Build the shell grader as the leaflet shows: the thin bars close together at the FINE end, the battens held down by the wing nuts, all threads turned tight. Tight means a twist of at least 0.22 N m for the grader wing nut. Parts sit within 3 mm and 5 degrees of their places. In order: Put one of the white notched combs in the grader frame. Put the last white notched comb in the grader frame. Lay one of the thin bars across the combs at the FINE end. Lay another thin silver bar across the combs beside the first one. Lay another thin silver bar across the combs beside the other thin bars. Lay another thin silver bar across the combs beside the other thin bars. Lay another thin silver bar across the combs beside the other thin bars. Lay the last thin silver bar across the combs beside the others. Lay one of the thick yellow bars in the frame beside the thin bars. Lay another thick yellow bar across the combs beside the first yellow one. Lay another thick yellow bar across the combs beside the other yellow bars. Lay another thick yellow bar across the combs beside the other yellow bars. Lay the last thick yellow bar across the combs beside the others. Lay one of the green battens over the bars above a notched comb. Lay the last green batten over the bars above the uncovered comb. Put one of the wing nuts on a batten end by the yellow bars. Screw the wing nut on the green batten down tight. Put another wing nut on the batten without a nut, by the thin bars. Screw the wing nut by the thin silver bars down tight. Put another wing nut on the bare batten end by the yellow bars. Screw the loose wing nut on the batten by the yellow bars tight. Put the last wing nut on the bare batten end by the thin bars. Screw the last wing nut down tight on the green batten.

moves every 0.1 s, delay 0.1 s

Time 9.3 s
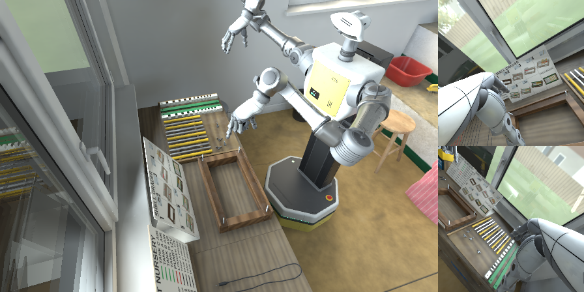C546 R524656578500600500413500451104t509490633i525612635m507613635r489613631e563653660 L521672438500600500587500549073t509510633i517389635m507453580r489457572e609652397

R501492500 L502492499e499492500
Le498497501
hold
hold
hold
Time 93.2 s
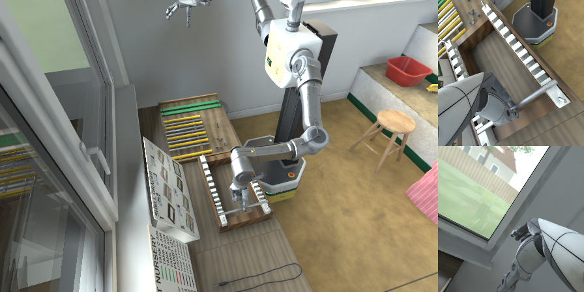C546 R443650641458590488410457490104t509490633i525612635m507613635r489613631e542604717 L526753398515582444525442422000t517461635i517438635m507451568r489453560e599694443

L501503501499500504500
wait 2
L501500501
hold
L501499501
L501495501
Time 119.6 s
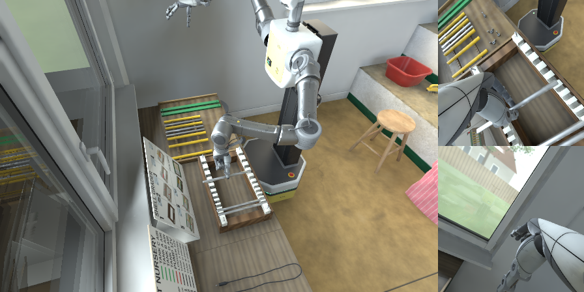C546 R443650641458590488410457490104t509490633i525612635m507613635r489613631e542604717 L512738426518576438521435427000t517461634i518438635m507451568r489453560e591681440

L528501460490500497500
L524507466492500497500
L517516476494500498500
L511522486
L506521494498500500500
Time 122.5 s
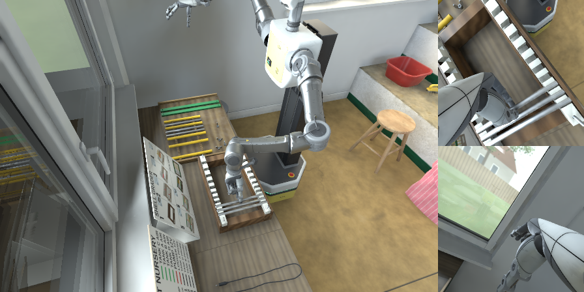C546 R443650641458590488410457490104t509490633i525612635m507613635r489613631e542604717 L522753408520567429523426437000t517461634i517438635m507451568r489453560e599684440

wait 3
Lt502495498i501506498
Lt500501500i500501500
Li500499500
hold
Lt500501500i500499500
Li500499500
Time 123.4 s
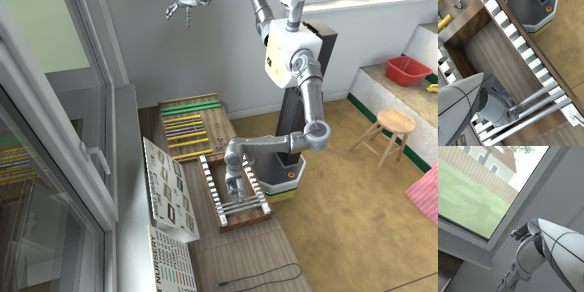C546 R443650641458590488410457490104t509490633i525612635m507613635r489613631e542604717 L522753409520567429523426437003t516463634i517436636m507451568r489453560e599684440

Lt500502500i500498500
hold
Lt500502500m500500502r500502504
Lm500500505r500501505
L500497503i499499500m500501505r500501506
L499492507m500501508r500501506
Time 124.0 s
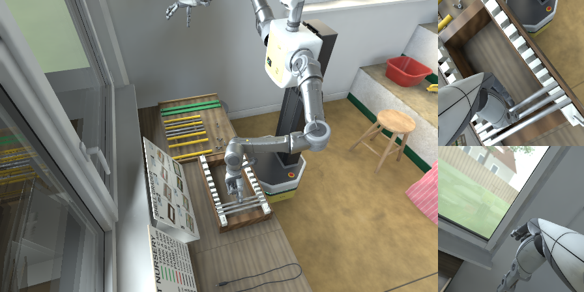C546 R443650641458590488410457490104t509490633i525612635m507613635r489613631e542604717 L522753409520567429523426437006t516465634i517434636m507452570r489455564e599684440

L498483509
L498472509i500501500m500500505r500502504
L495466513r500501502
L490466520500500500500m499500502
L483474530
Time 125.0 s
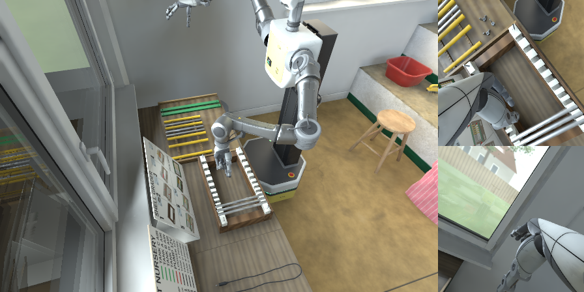C546 R443650641458590488410457490104t509490633i525612635m507613635r489613631e542604717 L508737434520567428523426437006t516465634i517434636m506453580r489457571e587684442

L471500550
L471500549e459510516
L470500549e458499515
L471500548e458496516
L471501548503500501500e460493517
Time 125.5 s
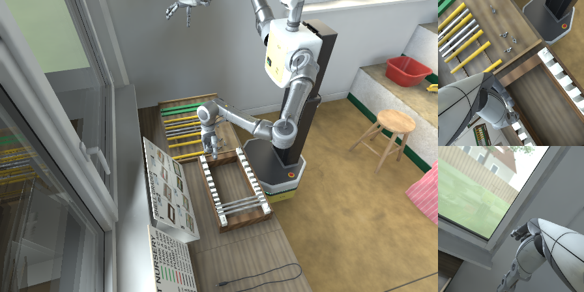C546 R443650641458590488410457490104t509490633i525612635m507613635r489613631e542604717 L491737464520567428523425437006t516465634i517434636m506453580r489457571e562689451

L471501548506501502500e465497518
L473501545510501503500
L475502541515501504500
L477502538518502506500
L479503535519502506500
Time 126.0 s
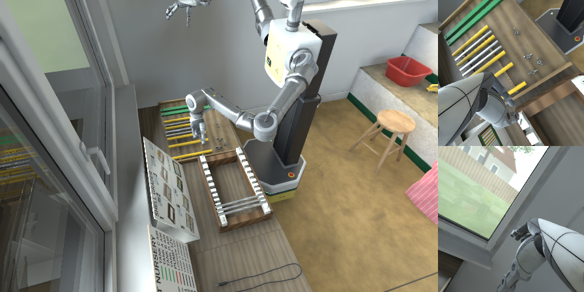C546 R443650642458590488410457490104t509490633i525612635m507613635r489613631e542604717 L477739489517578440525438426006t516465634i517434636m506453580r489457571e548690461

L480504532520501506500
L479503532520501506500
L480504531519502506500e493521516
L480505532519502506500
L480507532519501506500
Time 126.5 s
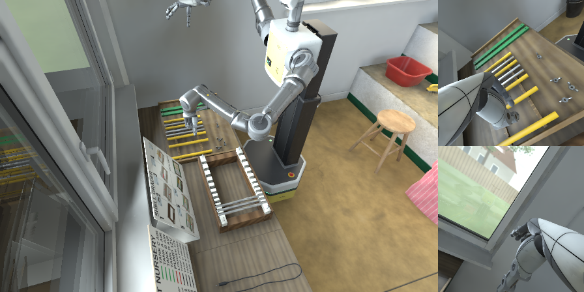C546 R443650642458590488410457490104t509490633i525612635m507613635r489613631e542604717 L465742509508595470526469408006t516465634i517434636m506453580r489457571e544699468

L479509532519501506500
L481513531516501505500
L483517527511501504500
L486521522507500503500
L489524519504500502500
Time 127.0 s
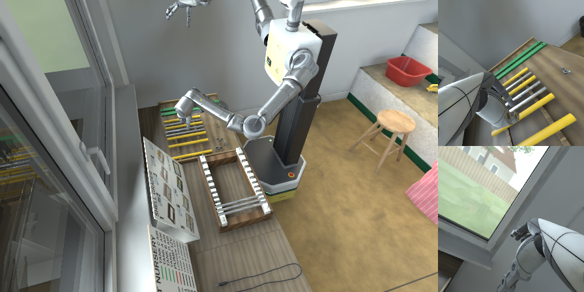C546 R443650642458590488410457490104t509490633i525612635m507613635r489613631e542604717 L456748525502600496525496403006t516465634i517434636m506453580r489457571e541706476

L491523515502500502500
L494518511
L497511506
hold
hold
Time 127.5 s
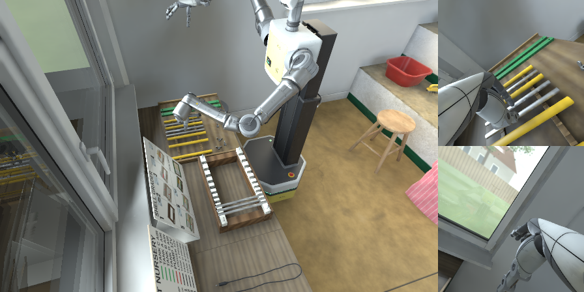C546 R443650642458590488410457490104t509490633i525612635m507613635r489613631e542604717 L451758533500600500525500403006t516465634i517434636m506453580r489457571e538711484

hold
hold
L501500499
L502500498
hold
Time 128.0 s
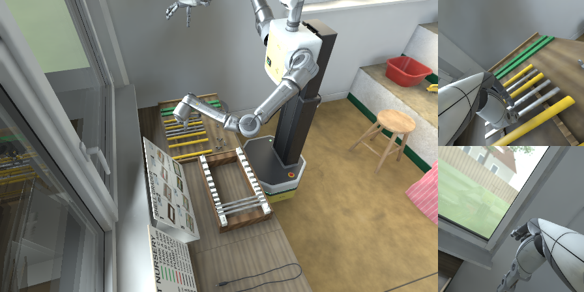C546 R443650642458590488410457490104t509490633i525612635m507613635r489613631e542604717 L451759533500600500525500403006t516465634i517434636m506453580r489457571e538711484

hold
hold
L502503499
L502508498
L502511498
L502511499
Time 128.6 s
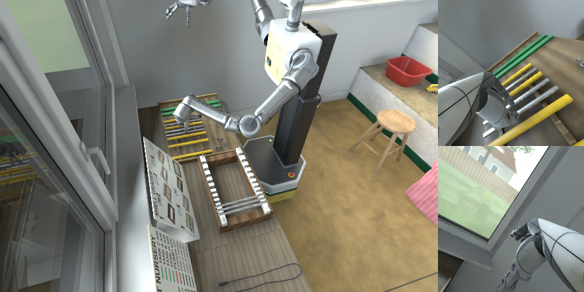C546 R443650642458590488410457490104t509490633i525612635m507613635r489613631e542604717 L451761532500600500525500403006t516465634i517434636m506453580r489457571e539712484

L502510500
L501509500
L501505499
hold
Li500499500
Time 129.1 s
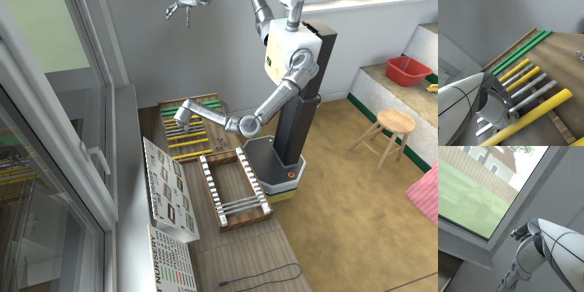C546 R443650642458590488410457490104t509490633i525612635m507613635r489613631e542604717 L451765532500600500525500403004t516464634i517435635m506453580r489457571e539713485

Lt500498500i500503500
Lt500497500i500505500
Lt500497500
Lt500502500
Lt500497499i501504498
Lt501492498i502508497m500500497r500500498
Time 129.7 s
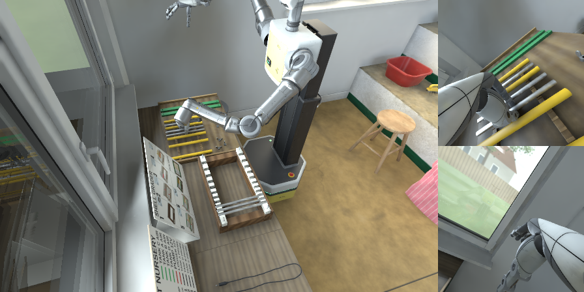C546 R443650642458590488410457490104t509490633i525612635m507613635r489613631e542604717 L451765532500600500525500403002t516464634i517438636m506453580r489457571e539713485

Lt501488496i502510496r500500497
Lt501488497m501500497r500500497
Lt501489497m501500497r500500497
Lt501490497m500500497r500500497
Lt501490497m500500497r500500497
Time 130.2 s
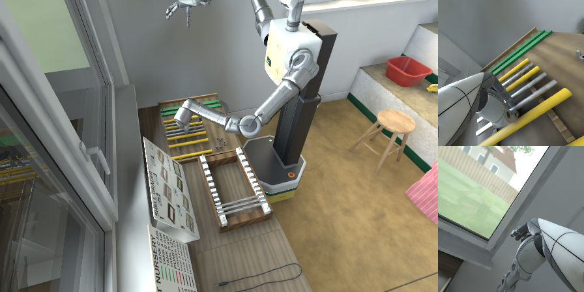C546 R443650642458590488410457490104t509490633i525612635m507613635r489613631e542604717 L451765532500600500525500403000t516462634i518439635m507452575r489456567e539713485

Lt501490497m500500497r500499497
hold
L501496500t501489497m500500497r500499497
L501490500
L502482498t501489497m500500497r500499498
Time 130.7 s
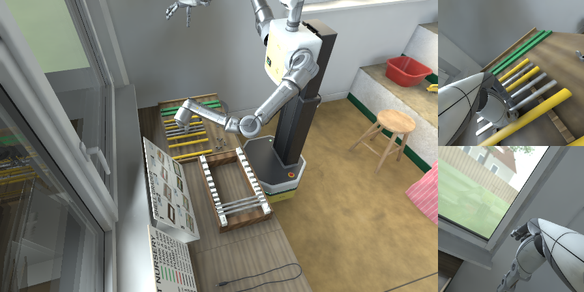C546 R443650642458590488410457490104t509490633i525612635m507613635r489613631e542604717 L451765533500600500525500403000t516462634i518439635m507452571r489455562e539713485

L504474495
L508466489t501490497m500499498r500498499
L513459481499500499500
L518463472497500499500
L524475463494500498500
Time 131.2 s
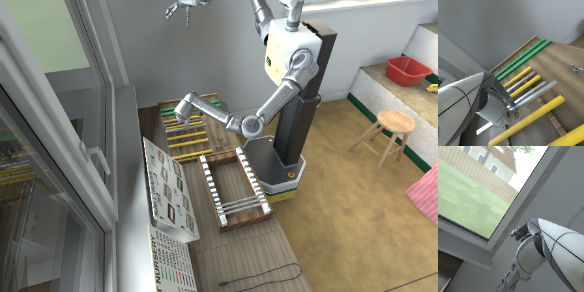C546 R443650642458590488410457490104t509490633i525612635m507613635r489613631e542604717 L454751528500600499526499403001t517462634i518439635m507451568r489453560e541708478

L528487456492500497500
L530493454491500496500
L530496454491500496500
L530496454491499496500
L530495454491499496500
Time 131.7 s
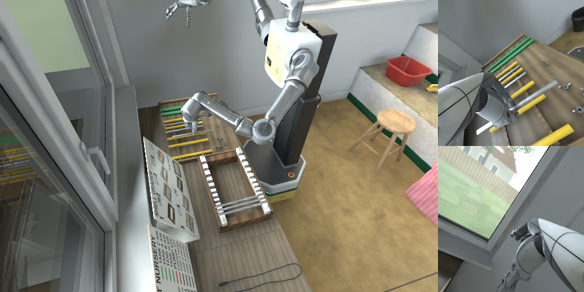C546 R443650641458590488410457490104t509490633i525612635m507613635r489613631e542604717 L469743503504599483526483405001t517462634i518439635m507451568r489453560e554701461

L531496454490500496500
L530496454490500496500
L530496454490500496500
L530496454491499496500
L530496455491499497500
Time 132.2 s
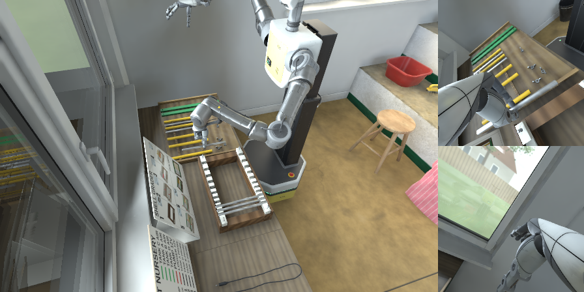C546 R443650641458590488410457490104t509490633i525612635m507613635r489613631e542604717 L484741477509594466525465410001t517462634i518439635m507451568r489453560e568694451

L530496455490500497500
L530497455490500496500
L530496455490500496500
L530496455490499497500
L529496455490499497500
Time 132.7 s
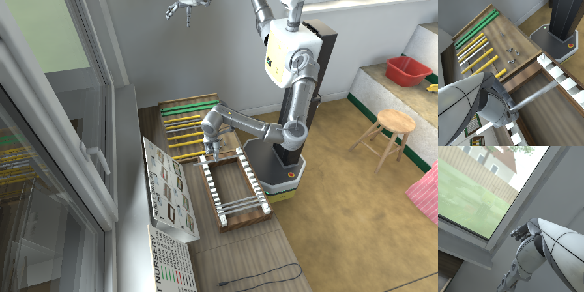C546 R443650641458590488410457490104t509490633i525612635m507613635r489613631e542604717 L497739454513587452523450416001t517462634i518439635m507451568r489453560e579687444

L530496455490500497500
L530496456490500497500t502489496i501509497m500500499
L530496455490499497500
L528499458491499497500
L525504463492500497500
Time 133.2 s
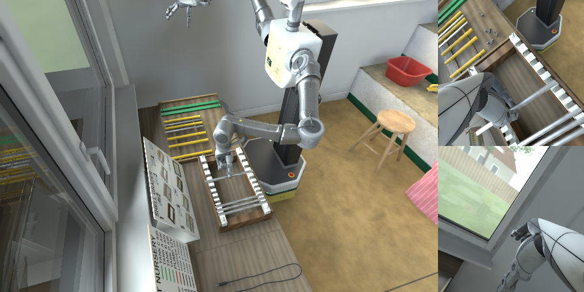C546 R443650641458590488410457490104t509490633i525612635m507613635r489613631e542604717 L514737426518575437521434428000t517461634i517438635m507451568r489453560e594678439

L519512471494500498500
L513520481496500499500
L508523490
L504519496
L502512499
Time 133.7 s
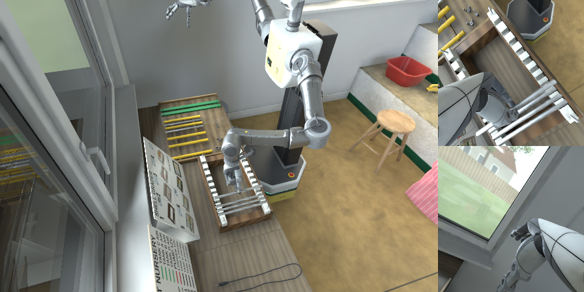C546 R443650641458590488410457490104t509490633i525612635m507613635r489613631e542604717 L521746414520570431520428433000t517461634i517438635m507451567r489453560e597681440

hold
hold
L501498501
hold
hold
hold
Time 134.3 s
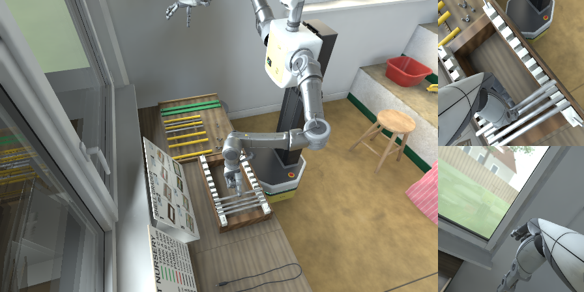C546 R443650641458590488410457490104t509490633i525612635m507613635r489613631e542604717 L521748413520570431520428433000t517461634i517438635m507451567r489453560e598681440

L500498502
hold
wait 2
L500501502499500501500
L500503502499501502500
L500504501
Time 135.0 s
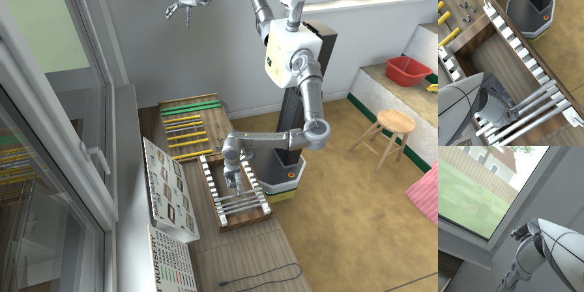C546 R443650641458590488410457490104t509490633i525612635m507613635r489613631e542604717 L521748414520570431520428433000t517461634i517438635m507451567r489453560e598682440

L501504501
L501505501500500501500
L501505501
L502503501
L503502501500500499500
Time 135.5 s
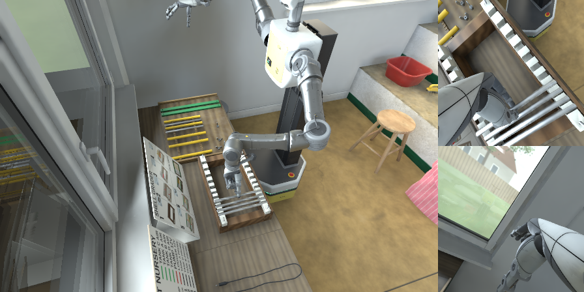C546 R443650641458590488410457490104t509490633i525612635m507613635r489613631e542604717 L521752414518570431521428433000t517461634i517438635m507451567r489453560e599683440

L502502501500500498500
L500503501501500497500
hold
L500500501500500499500
hold
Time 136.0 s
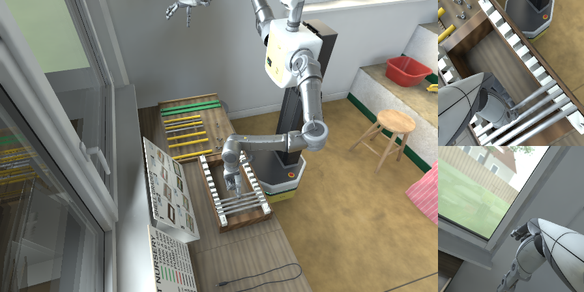C546 R443650641458590488410457490104t509490633i525612635m507613635r489613631e542604717 L521753414520570431518428433000t517461634i517438635m507451567r489453560e597684440

hold
Lt501495499i501505499
Lt500501500i500501500
Li500499500
hold
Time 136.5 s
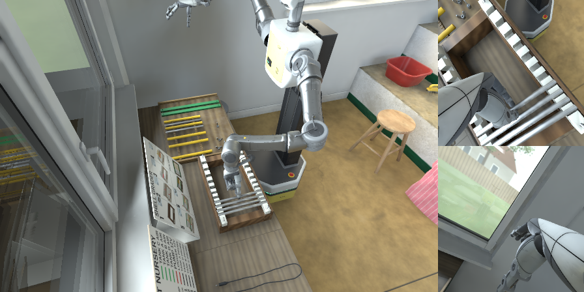C546 R443650641458590488410457490104t509490633i525612635m507613635r489613631e542604717 L521753414520569431518428433002t516463634i517438636m507451567r489453560e597684440

Lt500500499i500499500
Lt500501500i500499500
Lt500502500i500498500
hold
L500497503m500500502r500501503
L499493507i499498500m500504505r500501505
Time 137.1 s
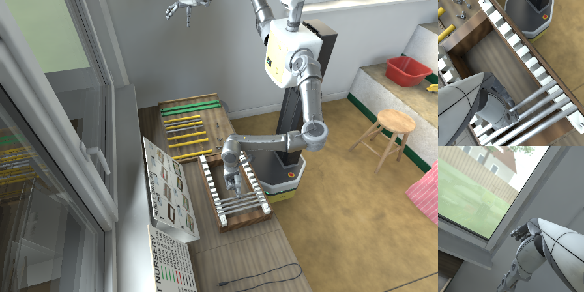C546 R443650641458590488410457490104t509490633i525612635m507613635r489613631e542604717 L521753414520569431518428433006t516465634i517435636m507451567r489453560e596684440

L498484509i499499500m500501506r500501506
L498474509t500500501m500502505r500501506
L496467512m499499507r500502505
L492465517r500502504
L485472526
